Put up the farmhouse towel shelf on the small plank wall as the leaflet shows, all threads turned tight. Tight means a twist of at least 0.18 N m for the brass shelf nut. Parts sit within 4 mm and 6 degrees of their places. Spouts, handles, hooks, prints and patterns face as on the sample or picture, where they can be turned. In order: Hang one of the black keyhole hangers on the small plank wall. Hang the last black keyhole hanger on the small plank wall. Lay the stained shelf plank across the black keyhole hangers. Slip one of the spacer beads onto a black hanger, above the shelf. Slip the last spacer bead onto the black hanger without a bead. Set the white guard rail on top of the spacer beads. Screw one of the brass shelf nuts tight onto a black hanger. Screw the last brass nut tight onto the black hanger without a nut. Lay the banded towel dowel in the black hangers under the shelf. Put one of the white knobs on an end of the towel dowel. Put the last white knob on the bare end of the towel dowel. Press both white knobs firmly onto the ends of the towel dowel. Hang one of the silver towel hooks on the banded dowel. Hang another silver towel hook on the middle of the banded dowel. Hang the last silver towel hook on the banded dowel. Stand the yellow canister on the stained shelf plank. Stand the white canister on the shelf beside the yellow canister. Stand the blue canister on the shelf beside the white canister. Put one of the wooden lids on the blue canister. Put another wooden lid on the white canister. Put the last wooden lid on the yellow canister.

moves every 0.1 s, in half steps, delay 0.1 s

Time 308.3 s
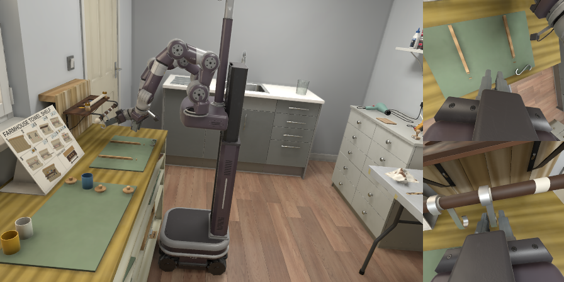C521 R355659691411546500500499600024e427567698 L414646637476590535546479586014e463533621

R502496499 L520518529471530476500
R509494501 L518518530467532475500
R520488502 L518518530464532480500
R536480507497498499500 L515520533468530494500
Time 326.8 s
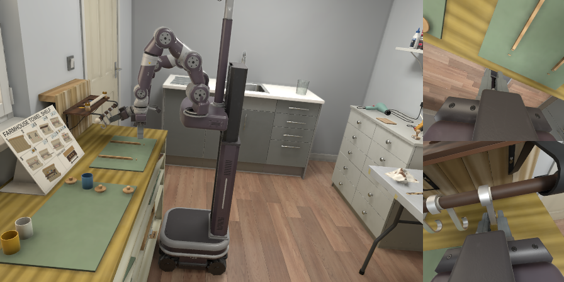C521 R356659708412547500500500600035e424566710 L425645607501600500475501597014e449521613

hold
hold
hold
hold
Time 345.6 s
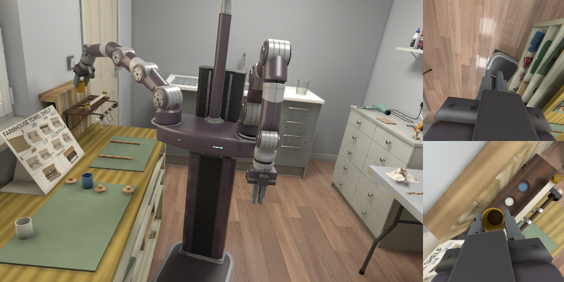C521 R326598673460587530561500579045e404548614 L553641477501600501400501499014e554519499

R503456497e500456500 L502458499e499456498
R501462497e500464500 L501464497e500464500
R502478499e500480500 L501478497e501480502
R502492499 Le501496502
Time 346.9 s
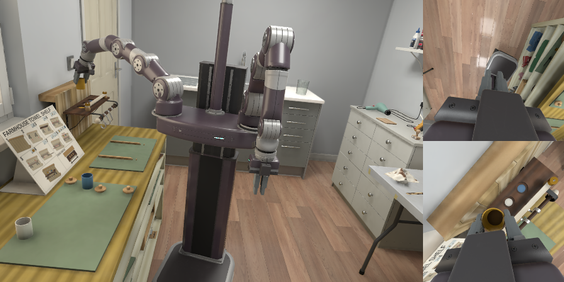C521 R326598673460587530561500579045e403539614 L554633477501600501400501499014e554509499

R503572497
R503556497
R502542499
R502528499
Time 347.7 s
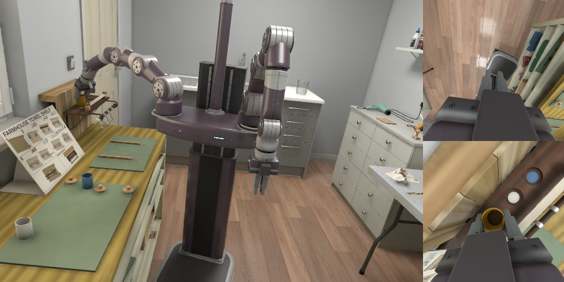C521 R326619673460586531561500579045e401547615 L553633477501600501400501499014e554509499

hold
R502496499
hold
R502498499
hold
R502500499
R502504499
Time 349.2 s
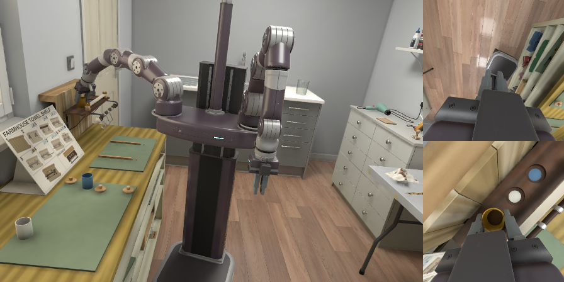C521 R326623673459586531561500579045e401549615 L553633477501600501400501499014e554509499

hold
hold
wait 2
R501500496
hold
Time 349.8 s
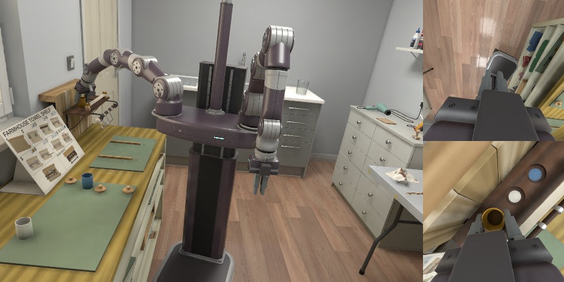C521 R326623673459586531561500579045e401550616 L554633477501600501400501499014e554509499

hold
hold
R502500499500498500515
hold
hold
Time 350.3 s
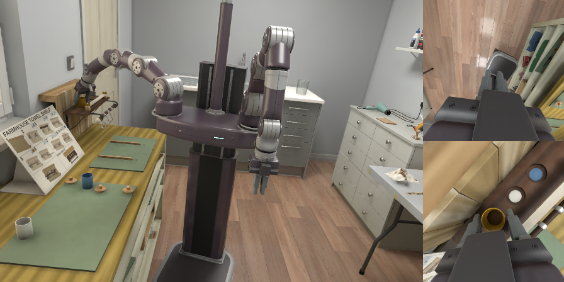C521 R326623673459586530560500580060e401550615 L554633477501600501400501499014e553509499

hold
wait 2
R505488496
R510474491
R512460479
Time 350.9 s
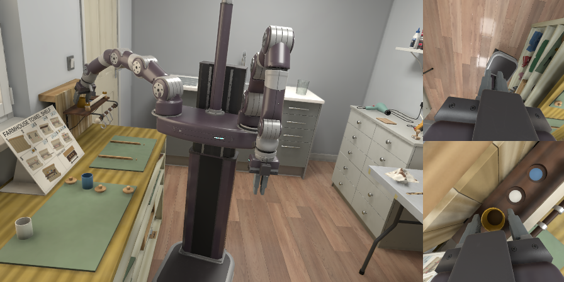C521 R326622672459586531560500580060e401549615 L553633477501600501400501499014e554509499

R513450464500498500500
R515458436500492500500
R517476404500488500500
R517490380499484498500
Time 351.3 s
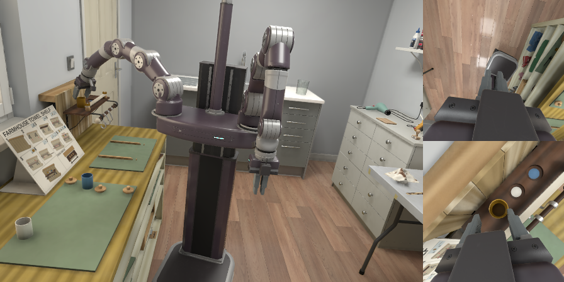C521 R329614664458586530558500581060e404536610 L554633477501600501400501499014e554509499

R517494374497482499500
R517494374497480499500
R519496374499480498500
R518498376499478498500
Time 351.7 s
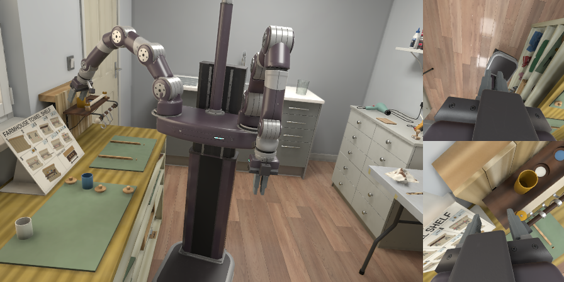C521 R332612638454586524547500588060e408523598 L553633476501600501400501499014e553509499

R518500376497478499500
R518504376498476501500
R518508376498474501500
R518514376499474498500
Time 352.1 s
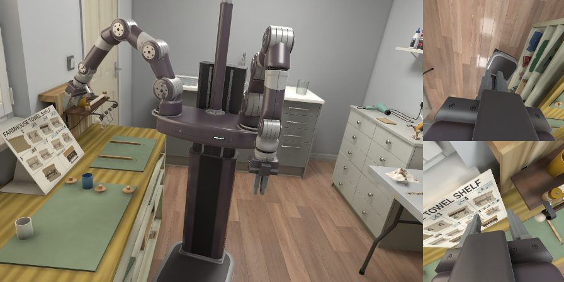C521 R336613611451586516532500595060e412516586 L553633476501600501400501499014e553509499

R516518377499474498500
R516522377499474498500
R515528375497472499500e509518451 Le499500498
R515534373498472501500
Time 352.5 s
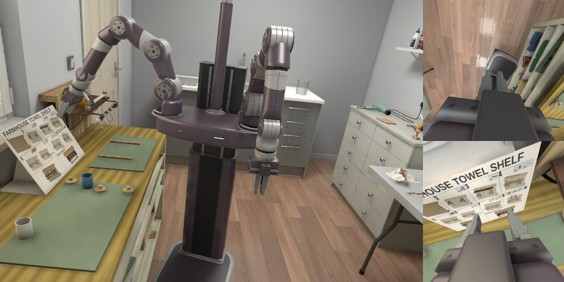C521 R340617586449586507513500599060e413514576 L553633476501600501400501499014e553509499

R517536372498470501500
R515538375498470501500
R516540377497470499500
R519540374497470499500
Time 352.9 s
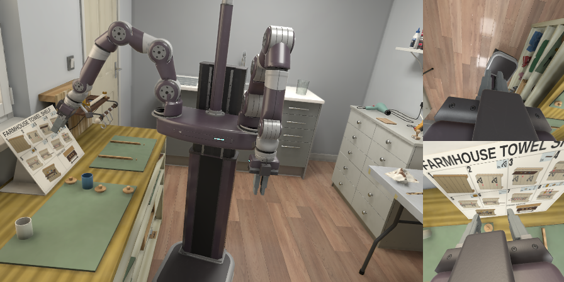C521 R344625560449586496492499600060e414520565 L554633476501600501400501499014e553509499

R519542374498470501500
R520542375498470501500
R520542377498472501500
R520542377498472501500
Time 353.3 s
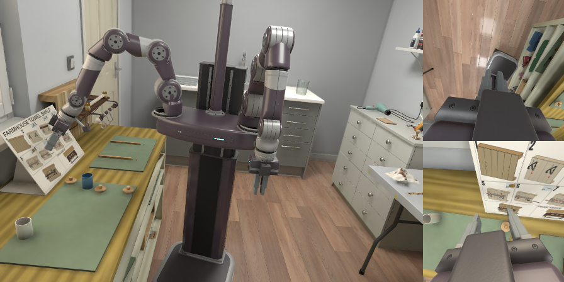C521 R347634534452586485470500595060e411526553 L553633476501600501400501499014e553509499

R521542379500472500500
R521540379500472500500
R523540379498474501500
R524540381498476501500
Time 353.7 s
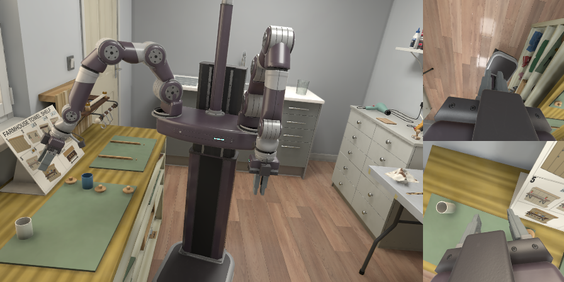C521 R351644508456586476451499587060e409535540 L553633476501600501400501499014e553509499

R522540381498476501500
R522540381498476501500e517570448 Le499500498
R522540381498478501500e508568442
R522538389500480500500e494548430 Le499498498
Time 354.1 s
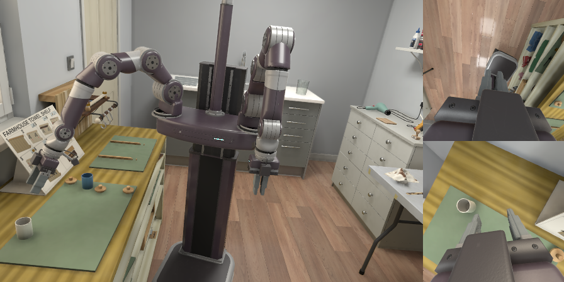C521 R355653482461586468437500577060e410548527 L553633476501600501400501499014e553509499

R520534401500484500500e489536430 Le500502500
R517526423498488501500e494530445 Le501502502
R512514448498492501500e496520461 Le501500502
R509508470498494501500e498512475 Le501502502
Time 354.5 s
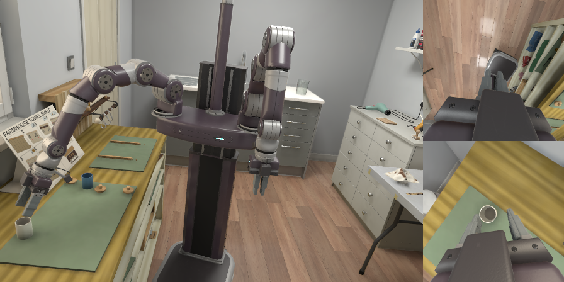C521 R359660462465587464428500569060e409556514 L553633476501600501400501499014e553508498

R506502487e500508487
Re500502494
R502498499
hold
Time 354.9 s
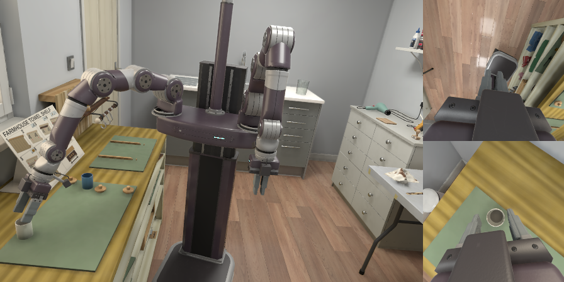C521 R360662458466586463426500567060e408557511 L554633476501600501400501499014e554508499

R501506502
R497522503
R496536506500502500500
R499538504e501544504 Le499498498
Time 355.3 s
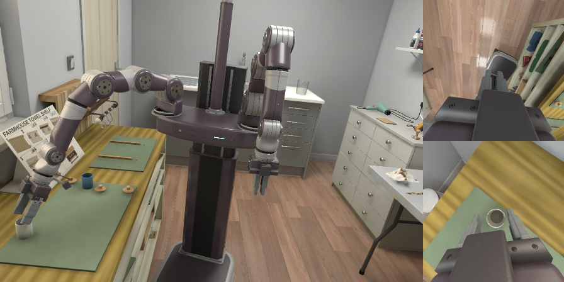C521 R360664458466586463426500567060e408560511 L554633476501600501400501499014e554509498

R501530502e504538505 Le499500496
R501518502
R503512501
R501506502
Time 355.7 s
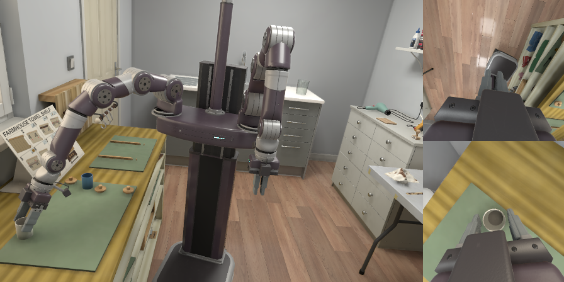C521 R359672458466586463427500568060e408568511 L553633476501600501400501499014e553508498

R501502502
hold
hold
hold
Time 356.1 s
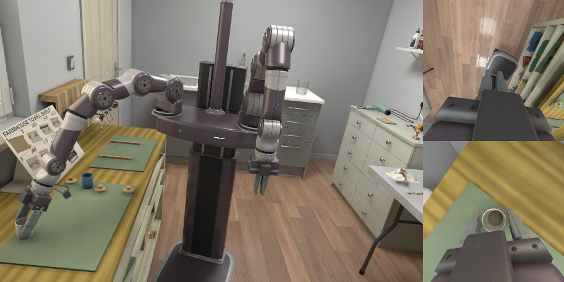C521 R359673458466586463427500568060e408569511 L554633476501600501400501499014e554508498

hold
R501498502500500500497
hold
R501496502500500500497
R501496502
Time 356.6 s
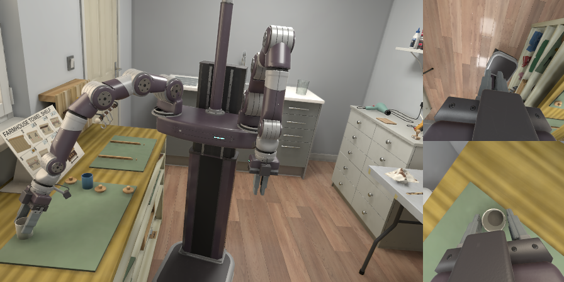C521 R359673458466586463427500568054e408569511 L554633476501600501400501499014e554508498

R501498502500500500497
hold
R501496502500500500497
hold
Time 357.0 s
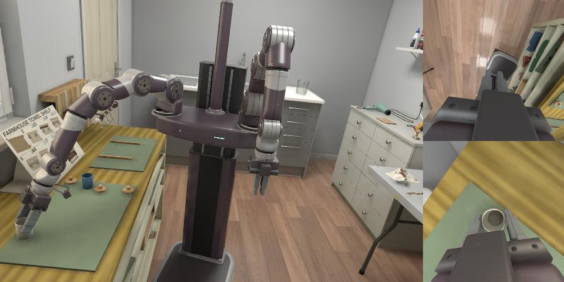C521 R359673458466587463427500568048e408569511 L554633476501600501400501499014e554508498

R503498501498500501497
hold
R501498504500500500497
hold
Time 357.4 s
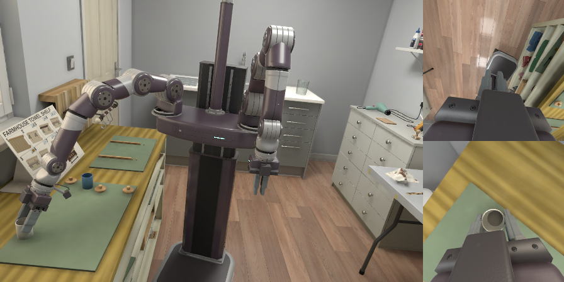C521 R359673458466586463427500568046e408569511 L554633476501600501400501499014e554508498

R501498502
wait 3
R501492502
R500480500
R499462509500502500500
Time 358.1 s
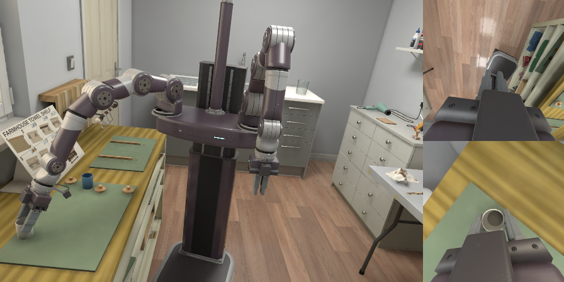C521 R359672458466586463427500568046e408568511 L554633476501600501400501499014e554508498

R494446527502504499500
R487438557503506501500e501442534 Le499500496
R478440587503512501500e504446558 Le498500494
R475446609503516501500e502448565
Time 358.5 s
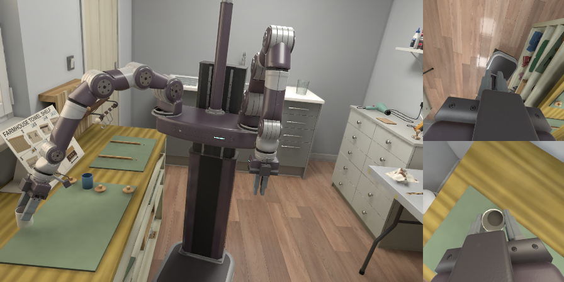C521 R358662464465586464429500570046e408558515 L553633476501600501400501499014e553508498

R475448616502516499500e494442563 Le500500500
R477450615502516499500e484436560 Le501502502
R478450611499514498500e479434558 Le501502504
R476450611497516497500
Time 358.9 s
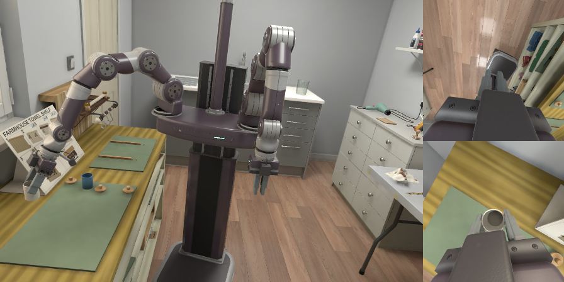C521 R353651487460587470437498578046e407544528 L554633477501600501400501499014e554508498

R475450614499518498500
R475450616502520499500
R475448616502522499500
R477448615500522500500
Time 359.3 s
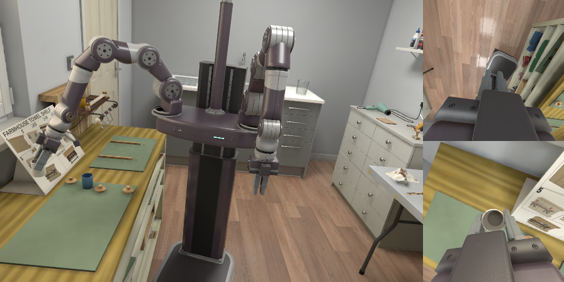C521 R347641511458587474447500585046e404531542 L553633476501600501400501499014e553509498

R477448615500522500500
R475448616502522499500
R475448616502522499500
R475448616502522499500
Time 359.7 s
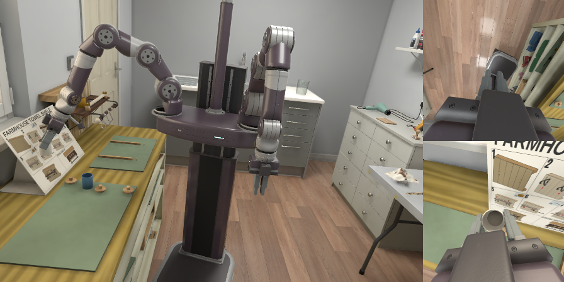C521 R342630536454587481462501592046e403521555 L553633476501600501400501499014e553509498

R476450613502522499500
R480452610501520502500
R482456603500518500500
R482458597502518499500
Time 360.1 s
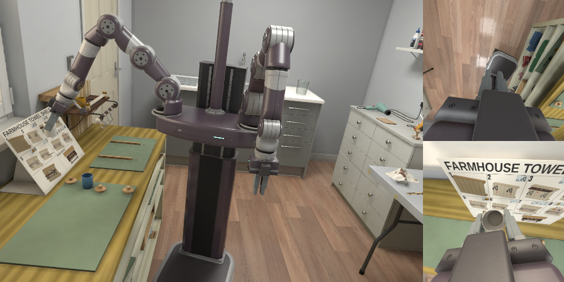C521 R337620560451587488476500597046e404513568 L553633476501600501400501499014e553509498

R479454602502518499500
R479450608502520499500
R481450614502520499500
R479450614500518500500
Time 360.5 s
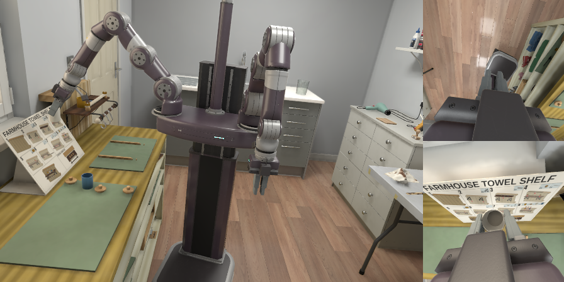C521 R332610582451587494489500599046e408510578 L553633476501600501400501499014e553509498

R482454605500516500500
R485460589503514501500
R490470564503510501500
R494480540
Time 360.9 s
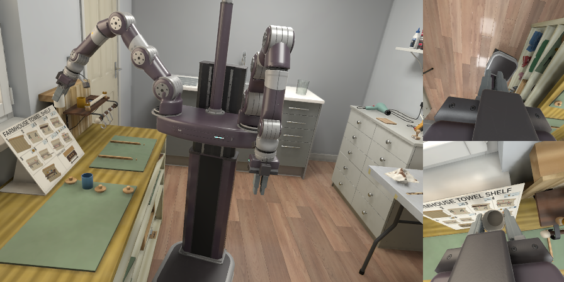C521 R327600604450587500501500600046e410510586 L553633477501600501400501499014e553509498

R497488518
hold
R503498501501502502500
hold
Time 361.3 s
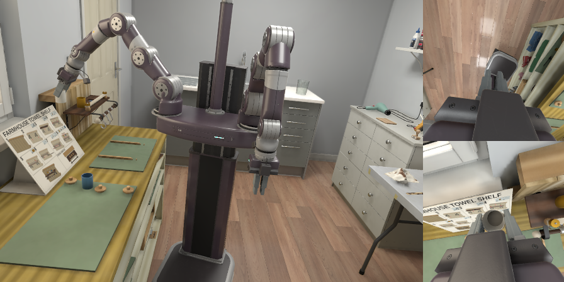C521 R326598610450587502503500600046e410511588 L553633476501600501400501499014e554509498

R502498499
hold
B496499500
B487496500
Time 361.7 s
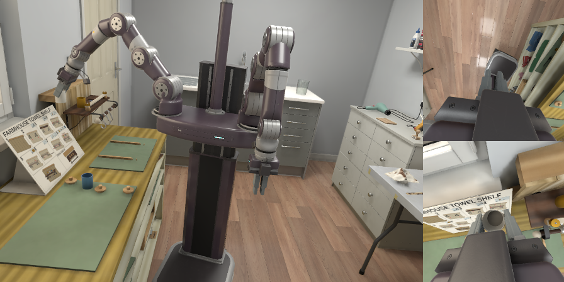C521 R326598610450586502504500600046e410511588 L553633477501600501400501499014e553509498

B475493499
B465491499
B456488499
B448486499
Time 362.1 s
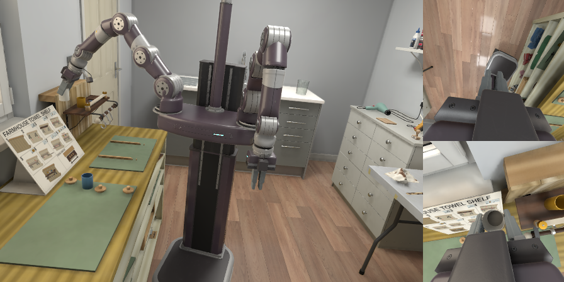C521 R326598622450586503504499600046e410511599 L553633489501600501400501499014e553508508

B443484499
B439483499
B437483498
B437483498
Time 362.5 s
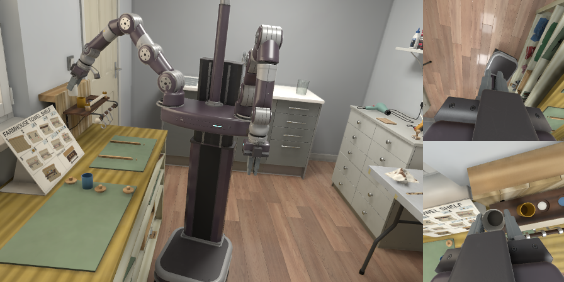C521 R326598649450586503504500600046e409511624 L552633515501600501400501500014e552509534

B439483499
B443484499
B450487499
B458489499
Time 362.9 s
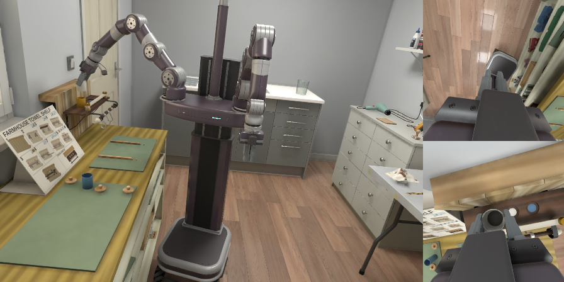C521 R326598678450586502505500600046e409511652 L552632543501600500400501500014e552509561

B467491499
B477493499
B488496500
hold
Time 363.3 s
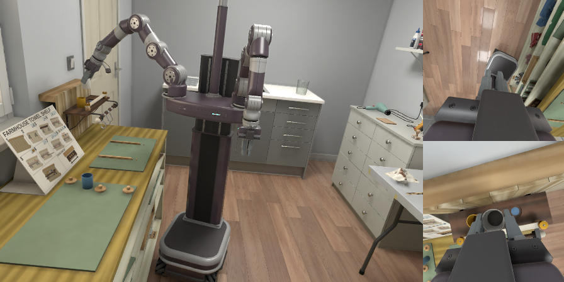C521 R326598692450586503505500600046e409511668 L551632556501600500400501500014e552509577

hold
hold
hold
hold
